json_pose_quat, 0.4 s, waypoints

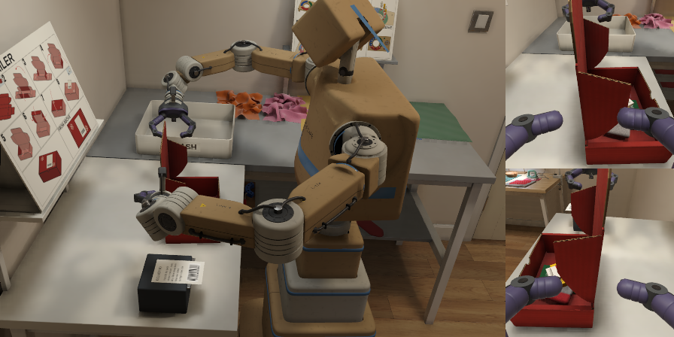R 488 -134 988, -4 93 -35, 100 4 -1, 46, tips 0 -31 130, 0 31 131. L 477 161 988, 3 -94 -35, -100 -4 2, 45, tips 0 32 130, 0 -31 130. Base. Camera 352 1181 1680, -7 -85 -52, -100 5 6
{"right": {"position": [0.488, -0.134, 0.988], "rotation": [0.412, -0.573, -0.590, -0.391], "gripper": 0.046, "thumb": [0.000, -0.031, 0.130], "index": [0.000, 0.031, 0.131]}, "left": {"position": [0.477, 0.161, 0.988], "rotation": [0.399, 0.598, -0.564, 0.406], "gripper": 0.045, "thumb": [0.000, 0.032, 0.130], "index": [0.000, -0.031, 0.130]}, "base": [0.000, 0.000, 0.000]}

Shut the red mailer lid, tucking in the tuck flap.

{"right": {"position": [0.521, -0.124, 1.070], "rotation": [0.303, -0.558, -0.653, -0.412], "gripper": 0.047, "thumb": [0.000, -0.032, 0.130], "index": [0.000, 0.032, 0.131]}, "left": {"position": [0.506, 0.163, 1.070], "rotation": [0.283, 0.593, -0.622, 0.426], "gripper": 0.047, "thumb": [0.000, 0.031, 0.130], "index": [0.000, -0.032, 0.130]}}
